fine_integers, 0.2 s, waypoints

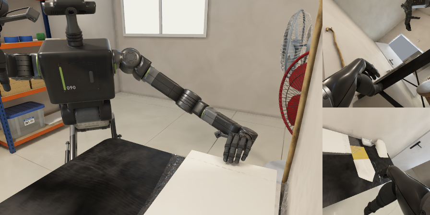R 560 -141 268, 0 0 -100, 100 0 0, 96, tips 15 -12 123, 21 106 124, 4 106 125, -13 107 122, -28 104 102. L 608 444 8, 65 -65 -39, -28 27 -92, 17, tips 15 -29 125, 21 -61 126, 4 -61 125, -12 -61 122, -28 -63 109. Camera 1133 94 411, -91 24 -35, 26 97 -2
55988,-14111,26775,-22185,-22217,23,9600,1492,-1201,12307,2112,10563,12425,394,10631,12533,-1256,10666,12163,-2816,10434,10224,60790,44362,751,-8926,21382,-14156,1678,1500,-2905,12461,2090,-6060,12588,424,-6104,12540,-1229,-6141,12172,-2803,-6343,10913

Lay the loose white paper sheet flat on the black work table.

55987,-14119,26783,-22190,-22221,12,9600,1492,-1200,12307,2112,10562,12425,393,10631,12533,-1256,10666,12164,-2816,10434,10224,60862,44237,867,-8611,20642,-14913,855,1500,-3405,12461,2090,-5694,12586,423,-5740,12540,-1229,-5797,12171,-2703,-6000,10912
